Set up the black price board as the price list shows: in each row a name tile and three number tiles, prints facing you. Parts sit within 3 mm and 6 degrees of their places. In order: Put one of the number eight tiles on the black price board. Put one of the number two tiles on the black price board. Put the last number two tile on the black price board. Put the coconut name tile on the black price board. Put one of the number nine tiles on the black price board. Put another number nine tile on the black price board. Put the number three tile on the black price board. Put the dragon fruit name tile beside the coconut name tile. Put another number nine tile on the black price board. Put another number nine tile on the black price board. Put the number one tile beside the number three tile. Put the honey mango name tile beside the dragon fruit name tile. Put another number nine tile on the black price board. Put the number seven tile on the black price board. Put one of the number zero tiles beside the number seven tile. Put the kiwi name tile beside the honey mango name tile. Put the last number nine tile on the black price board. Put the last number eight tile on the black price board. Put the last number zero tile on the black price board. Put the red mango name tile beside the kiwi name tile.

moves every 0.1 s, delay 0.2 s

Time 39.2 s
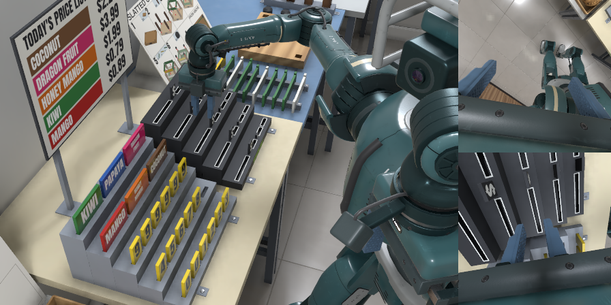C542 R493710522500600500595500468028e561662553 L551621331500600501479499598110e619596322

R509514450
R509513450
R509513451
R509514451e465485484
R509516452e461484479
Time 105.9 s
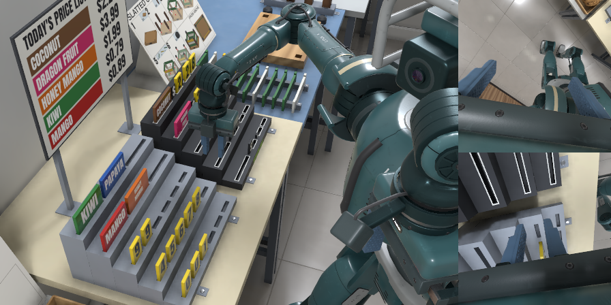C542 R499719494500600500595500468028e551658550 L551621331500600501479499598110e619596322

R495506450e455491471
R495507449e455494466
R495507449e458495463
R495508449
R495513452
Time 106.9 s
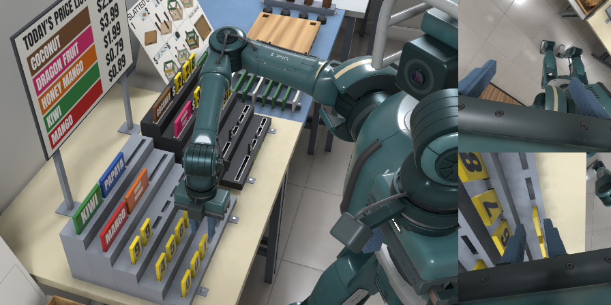C542 R494733443500600501595500468028e508656515 L551621331500600501479499598110e619596322

R500512501
R500504500
hold
hold
R500500500500500500472
hold
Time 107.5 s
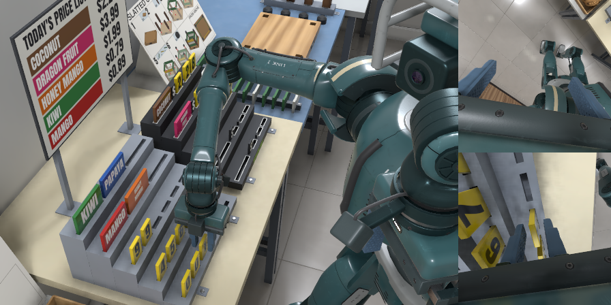C542 R494741442500600501595500468028e507661511 L551621331500600501479499598110e619596322

hold
hold
hold
hold
R500498500
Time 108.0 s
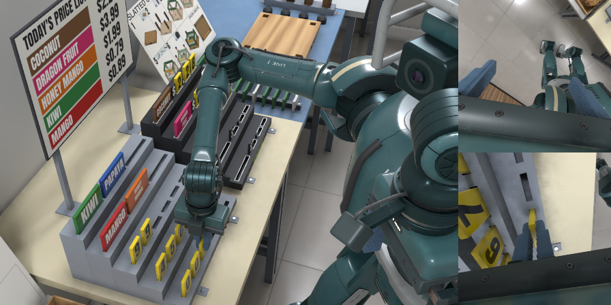C542 R494741442500600501595500468007e507661511 L551621331500600501479499598110e619596322

R499487501e500491502
R499475502e503485506
R501464509e508480515
R502459519
R502463533
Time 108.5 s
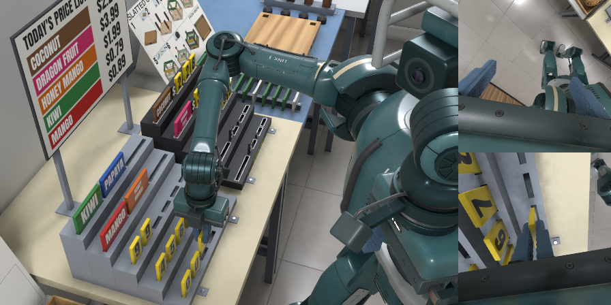C542 R494733443500600500595500468007e507657512 L551621331500600501479499598110e619596322

R502472544
R503479551
R503484554
R503486554
R503487554
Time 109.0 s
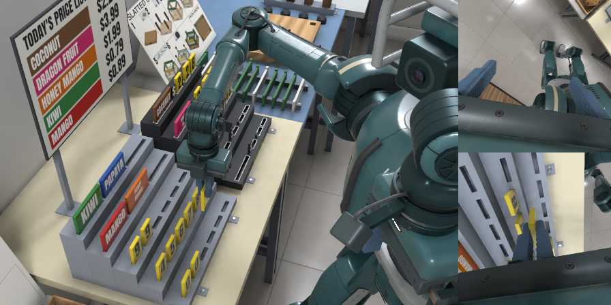C542 R495717464500600500595500468007e521651531 L551621331500600501479499598110e619596322

R503487553
R503487554
R503487553
R502486554
R502486554
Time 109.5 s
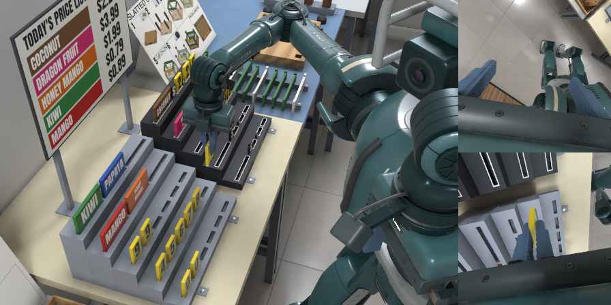C542 R497709494501600500595499468007e545655548 L551621331500600501479499598110e619596322

R503487554
R503487553e528512504
R502486553e522512503
R502487553e518509502
R503490553501500500500e514506501
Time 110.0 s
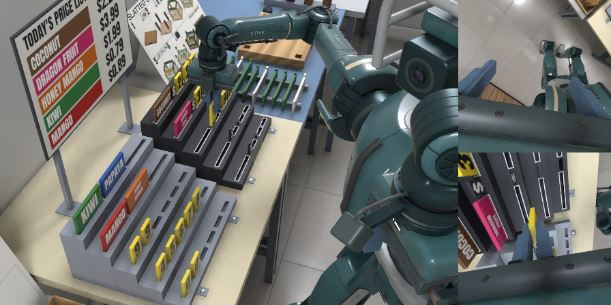C542 R499702523500600499595499468007e565661553 L551621331500600501479499598110e619596322

R502502545e513504501
R501516535e509504500
R501531520e509504500
R500539507e508502500
R500536501e506502500
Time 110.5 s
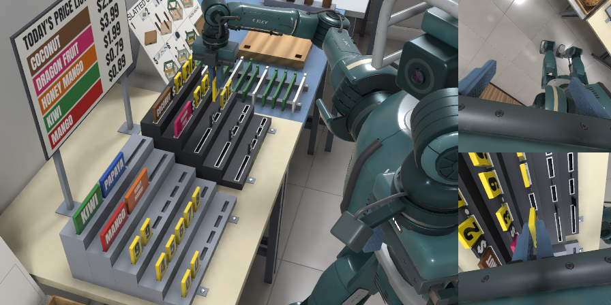C542 R501703547501600499595499468007e573665554 L551620331500600501479499598110e619596322

R500526500
R500514500
hold
hold
hold
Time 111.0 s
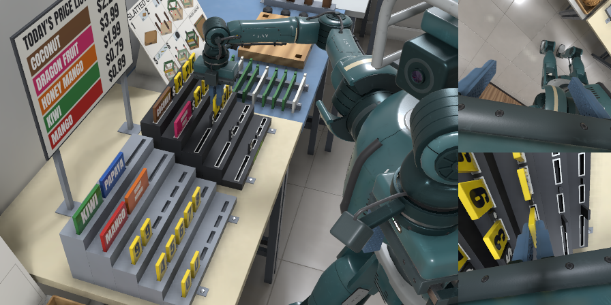C542 R501718547500600500595500468007e575666554 L551621331500600501479499598110e619596322

R500501499
R500504499
R500508499
R500511500
R501512500
R500511500
R500507500
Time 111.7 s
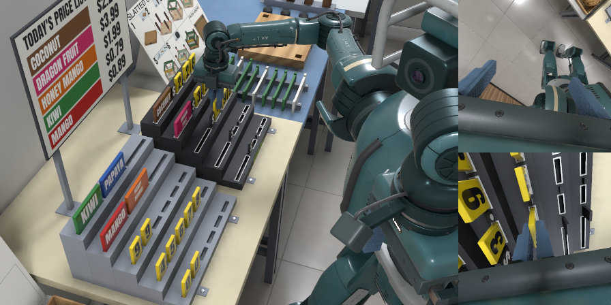C542 R501721547501600500595499468007e575666554 L551621331500600501479499598110e619596322

hold
hold
R500500500500500500521
R500499500
R500498500
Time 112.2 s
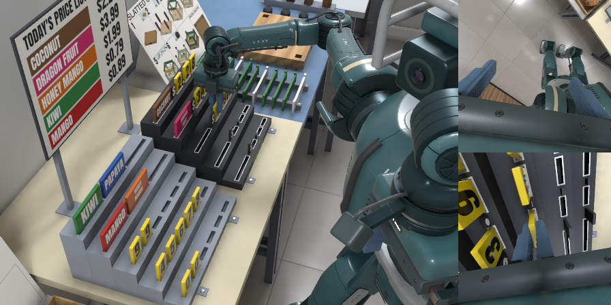C542 R501724547500600500595500468007e575665554 L551621331500600501479499598110e619596322

R500496500
R500488499
R498479496
R492472485
R485470472
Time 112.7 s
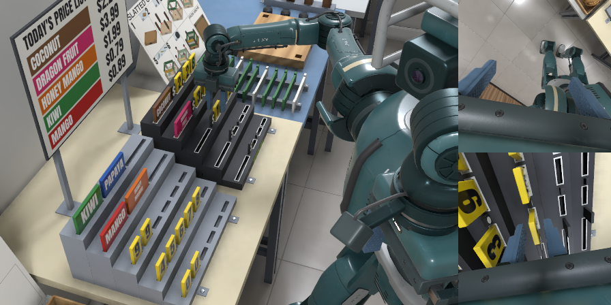C542 R501721547500600500595500468028e575665554 L551621331500600501479499598110e619596322

R480476461
R477484454
R476491452
R475494451
R475494451
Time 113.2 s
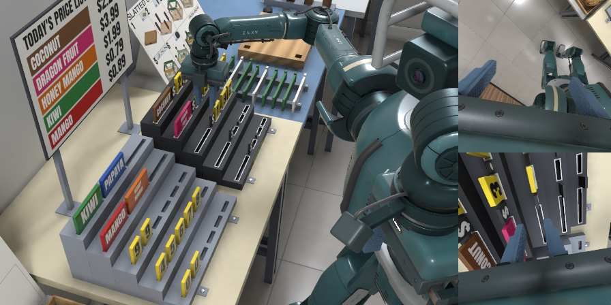C542 R493708531500600500595500468028e563661553 L551621331500600501479499598110e619596322

R475494451e459482483
R475494452e459483481
R475493453e461483478
R475495451e460486474
R475494451e462487471
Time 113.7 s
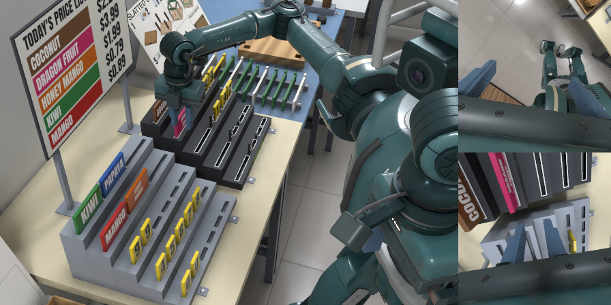C542 R479704505501600501595500468028e541653545 L551621331500600501479499598110e619596322

R475495451
R475495451
R475499452
R477507454
R483518466
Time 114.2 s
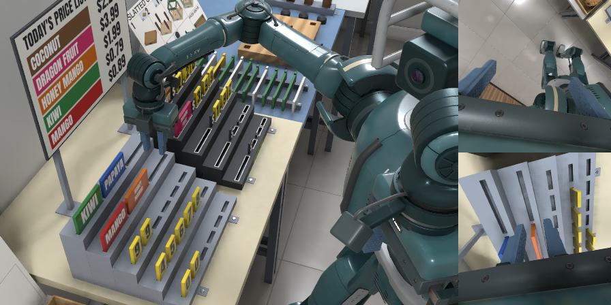C542 R465701478501600501595499468028e520646528 L551621331500600501479499598110e619596322

R489527478
R494528490
R498523498
R501514501
R501504501
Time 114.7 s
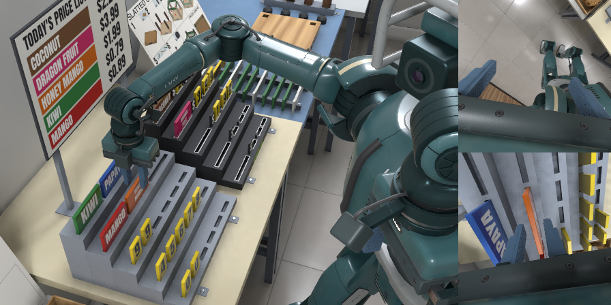C542 R457711462501600501595499468028e509649514 L551621331500600501479499598110e619596322

hold
hold
R500500500500500500472
hold
hold
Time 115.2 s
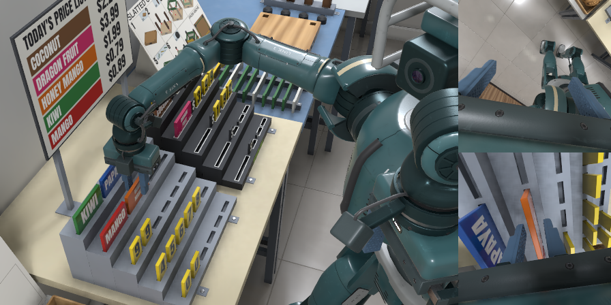C542 R457715462501600500595500468026e509650514 L551621331500600501479499598110e619596322

hold
hold
hold
R500494500
R500484500e501489499
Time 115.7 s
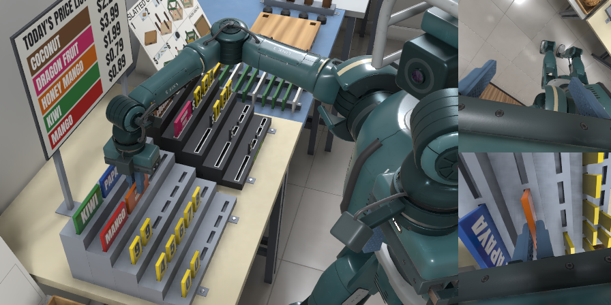C542 R457715462501600500595500468007e509650514 L551621331500600501479499598110e619596322

R503479507e505489506
R510482518e512494518
R517490529e519498528
R522498538e525501534
R524502542
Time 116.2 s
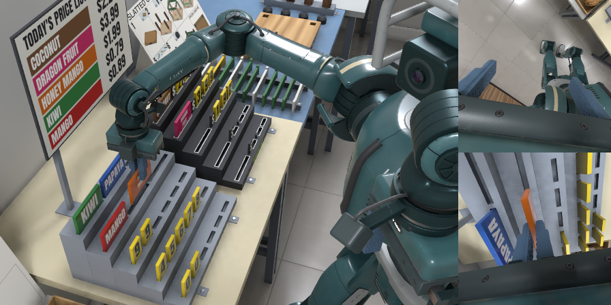C542 R460707467500600500595500468007e511647518 L551621331500600501479499598110e619596322

R525503543
R525503544
R525503542
R525503542
R525504543
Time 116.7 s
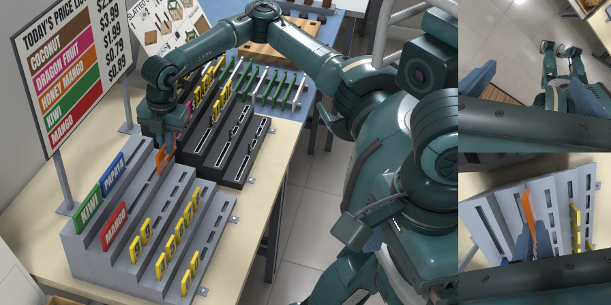C542 R473708490500600500595500468007e528650537 L551621331500600501479499598110e619596322

R524504543
R524504543
R523506540
R521509535
R515513526
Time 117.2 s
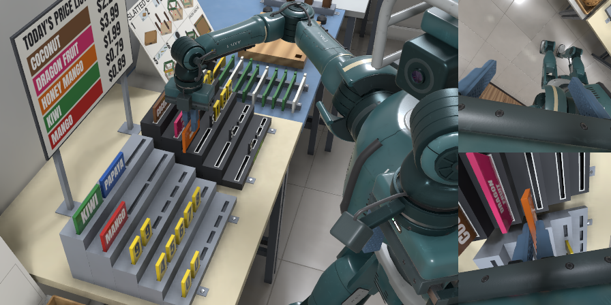C542 R487711513500600500595500468007e549657549 L551621331500600501479499598110e619596322

R508516513
R503513505
R501507501
hold
hold
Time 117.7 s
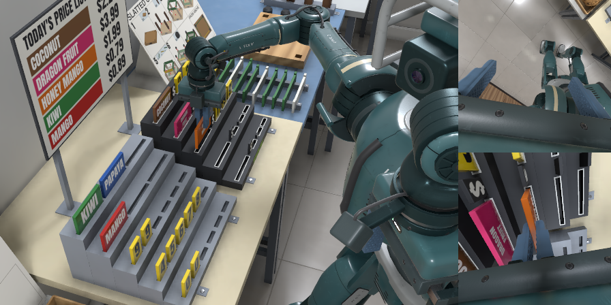C542 R492717523501600500595500468007e561660553 L551621331500600501479499598110e619596322

hold
R500502500
R500504501
R500508501
R500511500
R500512500
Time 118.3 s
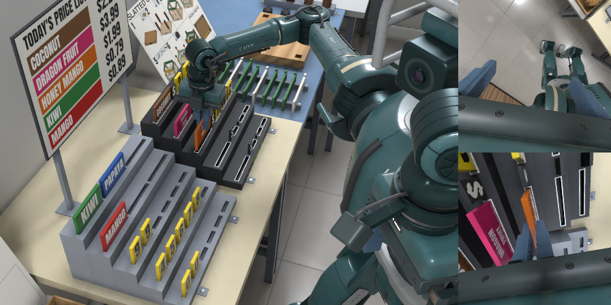C542 R492719523500600500595500468007e561661553 L551621331500600501479499598110e619596322

R500511500
R500507500
hold
hold
R500500500500500500521
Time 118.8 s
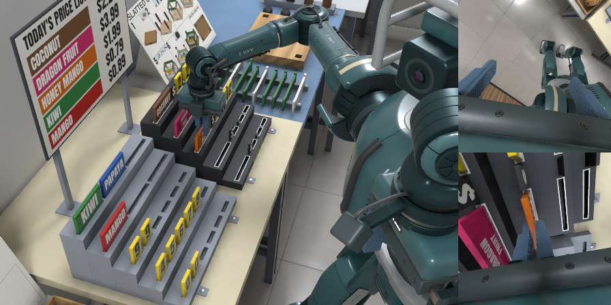C542 R492724523500600500595500468007e560660552 L551621331500600501479499598110e619596322

R500499500
hold
R500496499
R500487499
R499478496
R494474483
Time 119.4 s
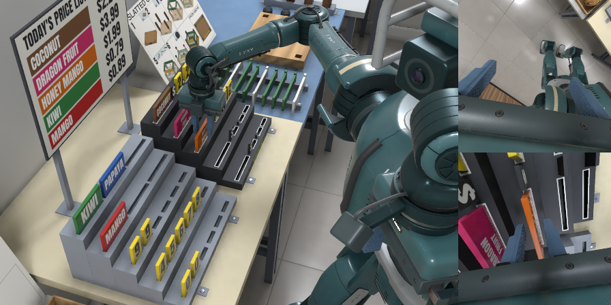C542 R492723522500600500595500468028e560660552 L551621331500600501479499598110e619596322

R488474468
R485483457
R483492450e461485485
R483498447e458482481
R482500447499500500500
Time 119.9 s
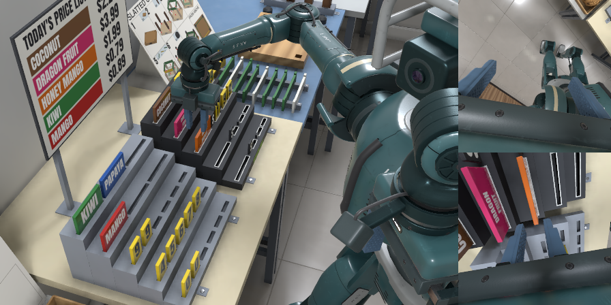C542 R488711510500600501595500468028e551658550 L551621331500600501479499598110e619596322

R482501447
R483501448
R483501448
R482500447
R482501446
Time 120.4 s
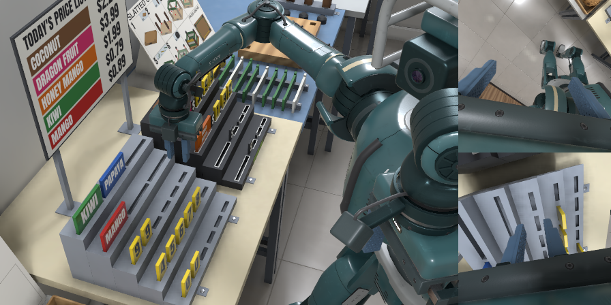C542 R478710481501600500595499468028e528650536 L551621331500600501479499598110e619596322

R482501447e468495457
R482503448e471495454
R483507451
R486516459
R490523470
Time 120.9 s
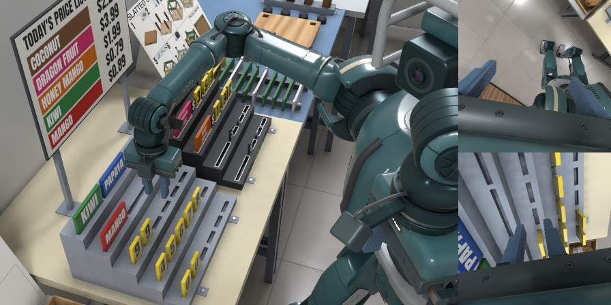C542 R468711452501600500595499468028e509647514 L551621331500600501479499598110e619596322

R495525485
R498522496
R500513501
hold
R500500500
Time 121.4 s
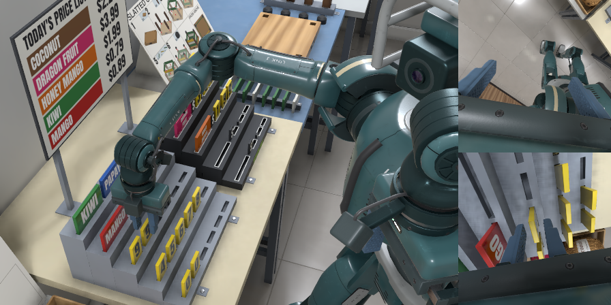C542 R464722439501600500595499468028e502652500 L551621331500600501479499598110e619596322

hold
R500500500500500500472
hold
hold
hold
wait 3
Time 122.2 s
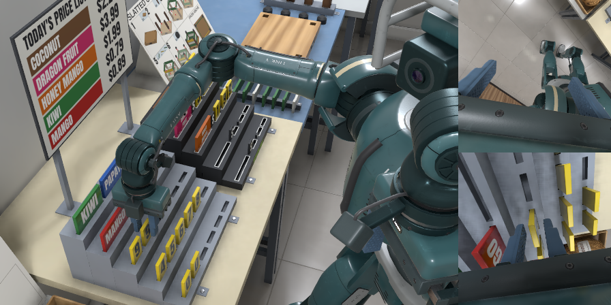C542 R464723439501600500595499468025e502652501 L551621331500600501479499598110e619596322

hold
hold
hold
R500498500
R500489500
R501479503
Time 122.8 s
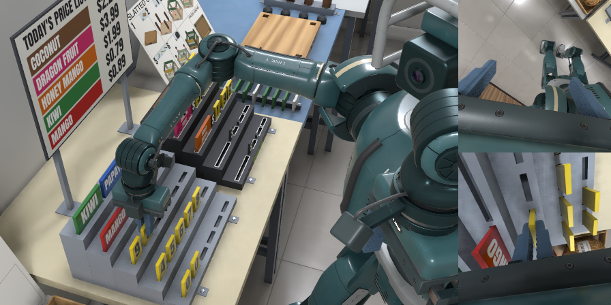C542 R464723439501600500595499468007e502652501 L551621331500600501479499598110e619596322

R507480516
R514486531
R518492541
R521496546
R522499547e528500543
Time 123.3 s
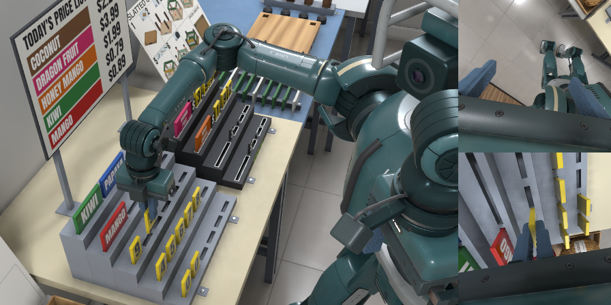C542 R467715445500600500595500468007e506649508 L551621331500600501479499598110e619596322

R522499548e531501541
R522499549e535504540
R522500548e538506538
R521500547
R521500548
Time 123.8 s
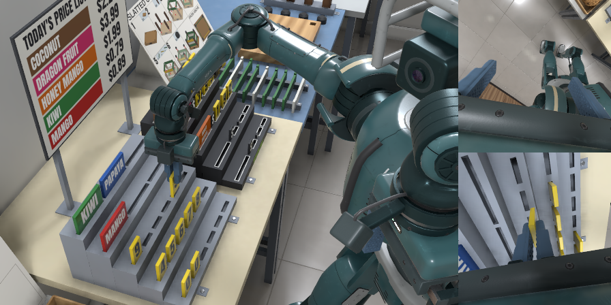C542 R479714472500600500595500468007e522650532 L551621331500600501479499598110e619596322

R522499548
R521499547
R521500547
R521500548
R522499548
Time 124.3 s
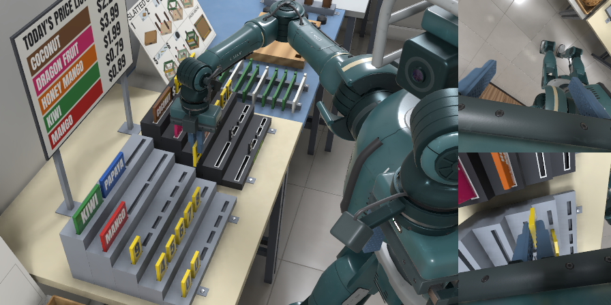C542 R490714498500600500595500468007e546656548 L551621331500600501479499598110e619596322

R521499548e545517508
R521500548e541519504
R521500548
R521500547
R521500547
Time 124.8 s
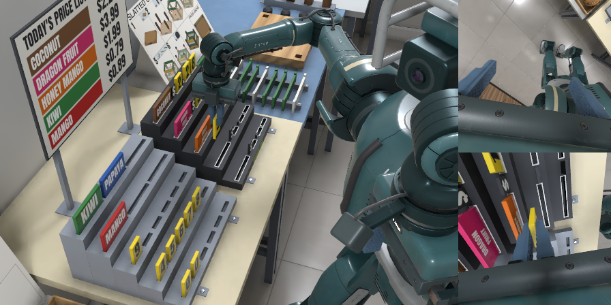C542 R502714524500600499595499468007e571664554 L551621331500600501479499598110e619596322

R522499549e530510496
R522500549e526511495
R521503547
R520508546
R516516538
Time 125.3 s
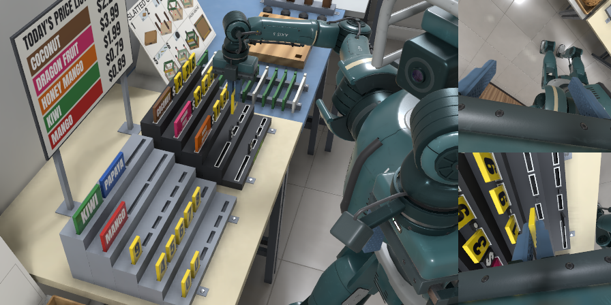C542 R514714550500600499595499468007e588670552 L551621331500600501479499598110e619596322

R513523528e511504497
R507524516e506505498
R502521506e502504499
R500512501
hold
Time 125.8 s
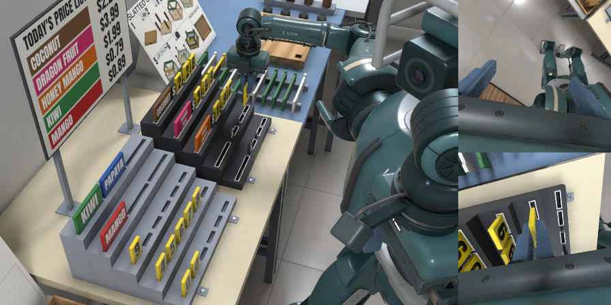C542 R523723568501600499595499468007e595672551 L551621331500600501479499598110e619596322

hold
hold
R500502499
R500504499
R500508500
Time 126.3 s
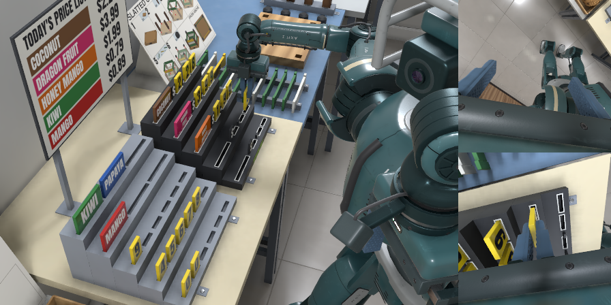C542 R523726568500600499595499468007e595672550 L551621331500600501479499598110e619596322

R500511500
R500512500
R500511500
hold
R500502500
